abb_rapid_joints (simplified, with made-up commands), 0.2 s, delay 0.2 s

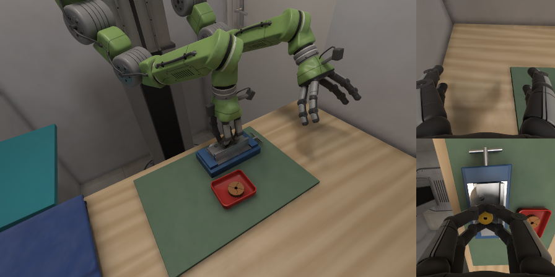R joints -31 19 16 76 124 143 156, 491 47 79, -1 0 -100, 100 -2 -1, 0, tips 19 -6 145, 18 6 145, -18 6 145, -18 -7 145. L joints 16 -15 47 77 34 -78 96, 625 304 147, 71 1 -70, 1 -100 0, 126, tips 18 82 142, 18 -82 142, -18 -82 142, -18 82 142. Torso joints 753. Base. Camera 887 -194 494, -68 31 -66, 49 87 -9
T_ROB_R: MoveAbsJ [-30.8,18.6,15.7,75.8,123.9,142.8,156.1], v10, fine, tool0;
T_ROB_R: g_MoveTo 0.0;
T_ROB_R: Set_thumb [19.0,-5.7,144.8];
T_ROB_R: Set_index [18.4,5.6,144.6];
T_ROB_R: Set_middle [-18.4,6.3,145.2];
T_ROB_R: Set_ring [-18.4,-6.6,145.2];
T_ROB_L: MoveAbsJ [15.9,-14.5,47.3,77.4,34.0,-78.2,96.2], v10, fine, tool0;
T_ROB_L: g_MoveTo 126.1;
T_ROB_L: Set_thumb [18.4,82.1,142.1];
T_ROB_L: Set_index [18.4,-82.1,141.7];
T_ROB_L: Set_middle [-18.4,-82.1,142.1];
T_ROB_L: Set_ring [-18.4,81.6,141.9];
Set_torso [752.7];
Set_base [0.0,0.0,0.0];

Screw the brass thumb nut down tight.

T_ROB_R: MoveAbsJ [-30.8,15.2,23.8,71.1,124.3,142.4,102.9], v200, fine, tool0;
T_ROB_R: g_MoveTo 18.1;
T_ROB_R: Set_thumb [18.4,-15.6,146.3];
T_ROB_R: Set_index [18.4,18.2,147.0];
T_ROB_R: Set_middle [-18.4,17.7,147.0];
T_ROB_R: Set_ring [-18.4,-16.4,146.7];
T_ROB_L: MoveAbsJ [15.8,-14.4,47.2,77.3,34.0,-78.2,96.1], v10, fine, tool0;
T_ROB_L: Set_thumb [18.4,82.3,141.6];
T_ROB_L: Set_index [18.4,-82.1,141.6];
T_ROB_L: Set_middle [-18.4,-81.2,142.5];
T_ROB_L: Set_ring [-18.4,81.3,142.4];
Set_base [0.1,0.2,0.0];
